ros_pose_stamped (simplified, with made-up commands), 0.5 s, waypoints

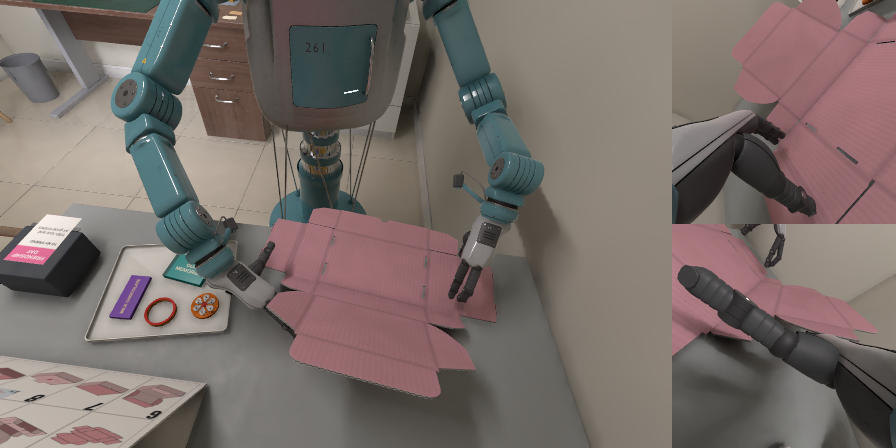R 637 -227 756, 25 1 -97, 63 76 17, 96, tips 122 1 31, 27 144 96, 5 154 102. L 621 183 783, 0 0 -100, -83 56 0, 94, tips 15 8 124, 21 -101 126, 4 -101 125. Base. Camera 886 -166 1333, -61 17 -77, 21 98 5
right_pose: {position: {x: 0.6369, y: -0.2272, z: 0.7559}, orientation: {x: 0.344, y: 0.931, z: 0.047, w: 0.116}}
right_gripper: {position: 0.0960}
right_thumb: {thumb_x: 0.1218, thumb_y: 0.0008, thumb_z: 0.0313}
right_index: {index_x: 0.0268, index_y: 0.1439, index_z: 0.0964}
right_middle: {middle_x: 0.0045, middle_y: 0.1536, middle_z: 0.1016}
left_pose: {position: {x: 0.6213, y: 0.1825, z: 0.7830}, orientation: {x: -0.467, y: 0.884, z: 0.000, w: 0.001}}
left_gripper: {position: 0.0937}
left_thumb: {thumb_x: 0.0150, thumb_y: 0.0076, thumb_z: 0.1242}
left_index: {index_x: 0.0209, index_y: -0.1009, index_z: 0.1258}
left_middle: {middle_x: 0.0037, middle_y: -0.1013, middle_z: 0.1254}
base: {forward: 0.0000, left: 0.0000, turn_left: 0.000}

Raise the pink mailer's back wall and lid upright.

right_pose: {position: {x: 0.6368, y: -0.2271, z: 0.7559}, orientation: {x: 0.344, y: 0.931, z: 0.047, w: 0.116}}
right_thumb: {thumb_x: 0.1218, thumb_y: 0.0007, thumb_z: 0.0312}
right_index: {index_x: 0.0266, index_y: 0.1434, index_z: 0.0969}
right_middle: {middle_x: 0.0046, middle_y: 0.1529, middle_z: 0.1021}
left_pose: {position: {x: 0.6512, y: 0.2171, z: 0.7431}, orientation: {x: -0.429, y: 0.903, z: 0.000, w: 0.002}}
left_gripper: {position: 0.0934}
left_thumb: {thumb_x: 0.0151, thumb_y: 0.0072, thumb_z: 0.1250}
left_index: {index_x: 0.0209, index_y: -0.1011, index_z: 0.1258}
left_middle: {middle_x: 0.0037, middle_y: -0.1015, middle_z: 0.1254}
base: {forward: -0.0001, left: 0.0000, turn_left: 0.000}
